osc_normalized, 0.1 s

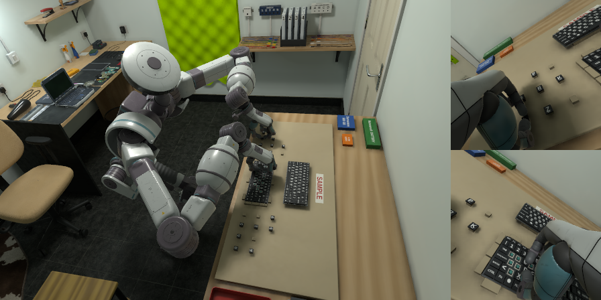R 632 -136 22, -6 1 -100, 100 -4 -6, 4, tips 24 40 134, 27 75 135, 9 54 93. L 608 105 21, -1 -1 -100, -100 -8 1, 1, tips 24 -42 133, 27 -71 136, 9 -56 79. Camera 780 -1048 964, -24 72 -65, 97 21 -11

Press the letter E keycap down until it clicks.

[-0.002, 0.002, 0.009, -0.001, -0.001, 0.006, 0.93, 0.000, 0.000, 0.000, 0.000, 0.000, 0.000, 0.000, 0.000, 0.000, 0.000, 0.000, 0.000, 0.000, 0.000, 0.000, 0.99, 0.000, 0.000, 0.000, 0.000, 0.000, 0.000, 0.000, 0.000, 0.000]
